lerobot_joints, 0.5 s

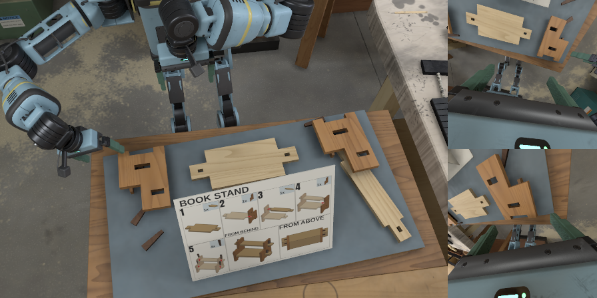R joints 88 65 -60 96 105 -94 38, 465 -343 195, -9 39 -91, -13 -92 -38, 110. L joints 131 -4 -73 71 -74 110 -99, 426 -74 412, 0 0 -100, 0 -100 0, 110. Torso joints 459. Base. Camera 1063 -108 1227, -46 9 -88, 20 98 0
{"right_j1.pos": 88.3, "right_j2.pos": 64.7, "right_j3.pos": -59.8, "right_j4.pos": 96.2, "right_j5.pos": 105.0, "right_j6.pos": -94.5, "right_j7.pos": 38.1, "right_grip.pos": 100, "left_j1.pos": 131.2, "left_j2.pos": -3.6, "left_j3.pos": -73.3, "left_j4.pos": 71.0, "left_j5.pos": -74.0, "left_j6.pos": 110.4, "left_j7.pos": -99.2, "left_grip.pos": 100, "t1.pos": 458.9, "forward.pos": 0.0, "left.pos": 0.0, "turn_left.pos": 0.0}

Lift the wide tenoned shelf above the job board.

{"right_j1.pos": 101.6, "right_j2.pos": 49.0, "right_j3.pos": -79.7, "right_j4.pos": 89.9, "right_j5.pos": 98.5, "right_j6.pos": -90.7, "right_j7.pos": 44.5, "right_grip.pos": 100, "left_j1.pos": 131.2, "left_j2.pos": -3.5, "left_j3.pos": -73.3, "left_j4.pos": 71.1, "left_j5.pos": -74.0, "left_j6.pos": 110.4, "left_j7.pos": -99.2, "left_grip.pos": 100, "t1.pos": 459.1, "forward.pos": 0.0, "left.pos": 0.0, "turn_left.pos": 0.0}
